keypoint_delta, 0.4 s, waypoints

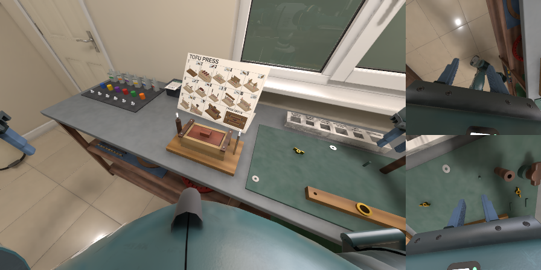R 604 335 276, -1 100 1, 87 1 -49, 34. L -452 260 183, 1 100 0, 87 0 50, 60. Base. Camera 478, 0 72 69, 100 0 0

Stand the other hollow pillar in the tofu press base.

R585511482505500507495499492 L500500500 B500500500
